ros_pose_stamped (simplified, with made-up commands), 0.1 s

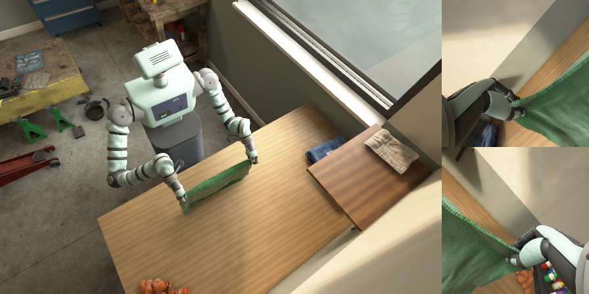R 513 -152 264, 28 0 -96, 96 0 28, 0, tips 13 31 105, 19 40 105, 7 42 106. L 515 231 262, 27 0 -96, -96 0 -27, 0, tips 13 -32 105, 19 -42 106, 4 -42 105. Base. Camera 855 -188 1342, -40 27 -88, 51 86 3
right_pose: {position: {x: 0.5128, y: -0.1519, z: 0.2638}, orientation: {x: 0.701, y: 0.699, z: 0.097, w: 0.099}}
right_gripper: {position: 0.0000}
right_thumb: {thumb_x: 0.0127, thumb_y: 0.0312, thumb_z: 0.1050}
right_index: {index_x: 0.0191, index_y: 0.0401, index_z: 0.1049}
right_middle: {middle_x: 0.0068, middle_y: 0.0420, middle_z: 0.1064}
left_pose: {position: {x: 0.5152, y: 0.2306, z: 0.2620}, orientation: {x: -0.700, y: 0.701, z: -0.098, w: 0.098}}
left_gripper: {position: 0.0000}
left_thumb: {thumb_x: 0.0133, thumb_y: -0.0315, thumb_z: 0.1051}
left_index: {index_x: 0.0191, index_y: -0.0424, index_z: 0.1056}
left_middle: {middle_x: 0.0041, middle_y: -0.0424, middle_z: 0.1054}
base: {forward: 0.0000, left: 0.0000, turn_left: 0.000}

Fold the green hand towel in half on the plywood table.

right_pose: {position: {x: 0.5309, y: -0.1519, z: 0.2511}, orientation: {x: 0.702, y: 0.699, z: 0.095, w: 0.097}}
right_thumb: {thumb_x: 0.0154, thumb_y: 0.0541, thumb_z: 0.0953}
right_index: {index_x: 0.0156, index_y: 0.0272, index_z: 0.0984}
right_middle: {middle_x: 0.0040, middle_y: 0.0335, middle_z: 0.1018}
left_pose: {position: {x: 0.5332, y: 0.2312, z: 0.2497}, orientation: {x: -0.701, y: 0.701, z: -0.094, w: 0.094}}
left_thumb: {thumb_x: 0.0148, thumb_y: -0.0553, thumb_z: 0.0945}
left_index: {index_x: 0.0158, index_y: -0.0276, index_z: 0.0986}
left_middle: {middle_x: 0.0042, middle_y: -0.0343, middle_z: 0.1010}
base: {forward: 0.0002, left: -0.0001, turn_left: 0.000}
